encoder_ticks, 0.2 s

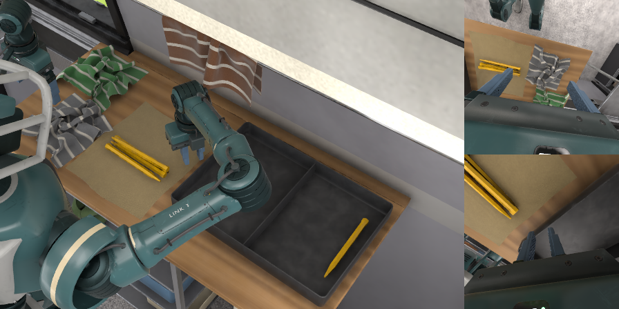R joints 110 30 -110 98 106 -78 3, 462 -108 95, 0 1 -100, 87 -48 0, 26. L joints 148 57 -117 123 127 -95 60, 316 230 244, 0 0 -100, 0 100 0, 110. Torso joints 320. Base. Camera -255 -763 1290, 51 38 -78, 60 -80 0
3303,2386,801,3165,3258,1155,2080,26,3737,2700,716,3452,3495,972,2734,110,320,0,0,2048

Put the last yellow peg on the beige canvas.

3307,2458,789,3171,3249,1140,2090,26,3737,2700,715,3453,3495,973,2734,110,320,0,0,2048
